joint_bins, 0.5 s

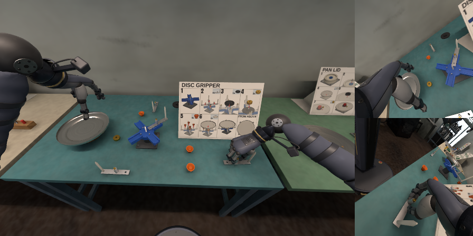R joints 31 67 -36 106 105 -80 -71, 407 -289 31, 0 0 -100, -14 99 0, 24, tips 15 27 124, 24 66 125, 7 66 125, -10 40 66, -21 39 60. L joints 66 51 -29 117 62 -110 42, 506 277 282, 0 0 -100, -100 0 0, 96, tips 15 12 123, 23 -106 124, 6 -106 125, -10 -40 66, -21 -39 60. Torso joints 679. Base. Head -3 42. Camera 133 -4 547, 74 -4 -67, -5 -100 0

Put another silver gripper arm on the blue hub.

128 128 128 128 128 128 128 20 128 135 128 128 121 128 128 121 128 128 128 128 128 128 128 128 128 128 128 128 128 128 255 128 128 128 128 128 128 128 128 128 128 128 128 128 128 128 128 128 128 128 128 128
